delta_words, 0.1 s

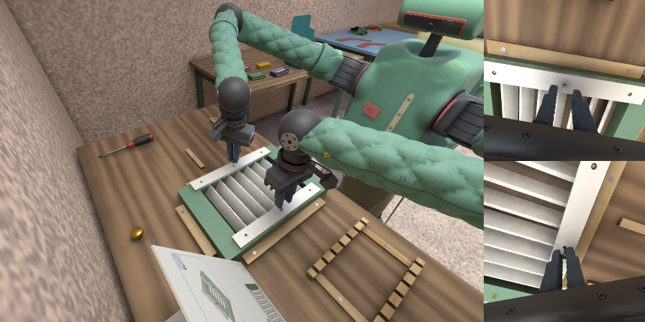R -13 451 520, 0 100 0, -93 0 36, 8. L 119 443 349, 0 100 0, -83 0 -56, 22. Camera 532, 2 67 75, 100 -3 0

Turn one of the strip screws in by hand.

R right 1 down 1 close 8 L down 5
